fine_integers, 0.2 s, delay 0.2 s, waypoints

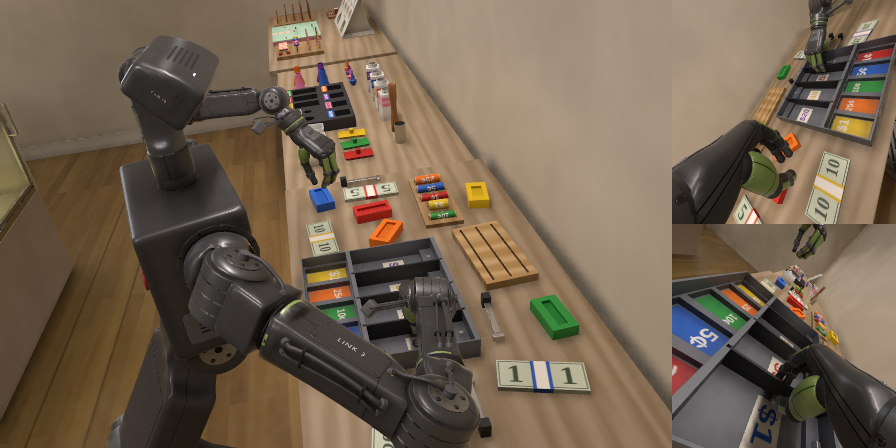R 382 -76 35, 8 16 -98, 29 94 17, 17, tips 15 31 124, 24 63 126, 7 63 125, -10 41 62, -22 40 56. L 355 338 182, 0 -1 -100, -63 78 0, 16, tips 15 -31 124, 24 -63 125, 6 -63 125, -10 -41 66, -21 -39 60. Base. Camera -1 -879 847, 25 81 -53, 92 -37 -12
38245,-7580,3539,4627,30434,2579,1737,1454,3066,12418,2399,6268,12554,661,6339,12512,-974,4060,6218,-2155,3961,5625,35461,33796,18192,10397,-29610,70,1638,1473,-3124,12405,2366,-6266,12501,629,-6259,12536,-957,-4058,6644,-2085,-3881,5982,0,0,0

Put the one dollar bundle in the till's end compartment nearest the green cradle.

38292,-7571,4363,4633,30497,2421,1658,1477,3109,12445,2415,6201,12568,670,6409,12503,-970,4059,6513,-2154,3961,5825,35467,33837,18165,10418,-29629,25,1642,1445,-3082,12394,2369,-6270,12499,626,-6254,12539,-960,-4064,6645,-2061,-3873,5985,30,-39,-2
